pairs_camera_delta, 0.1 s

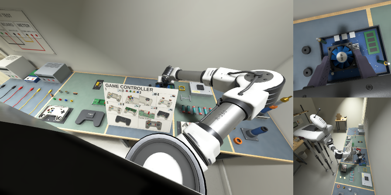R 138 -108 795, 3 14 99, 100 7 -4, 49. Base. Head 21 54. Camera 658, 0 -59 -80

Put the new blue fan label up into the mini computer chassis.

position x=+14 y=+7 z=+8 rotation rx=+0.0 ry=+0.9 rz=+0.5 grip=-6 | base forward=+0 left=+0 turn_left=+0.0
